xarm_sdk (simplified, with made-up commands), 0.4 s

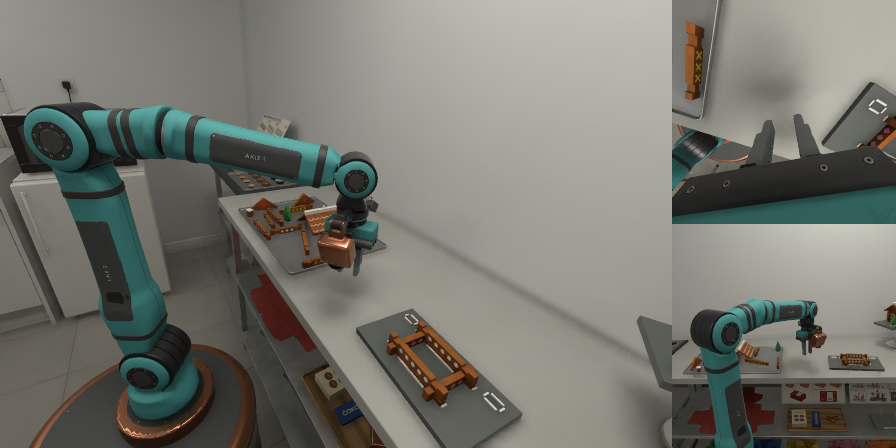R 370 -407 82, 0 -1 -100, 27 -96 1, 28. Camera -132 -738 473, 73 54 -42, 62 -79 5
arm.set_servo_cartesian([369.9, -407.3, 81.5, 179.7, 0.2, 15.6])
arm.set_gripper_position(216)

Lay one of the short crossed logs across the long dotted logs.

arm.set_servo_cartesian([416.6, -304.5, 75.0, 180.0, 0.2, -5.0])
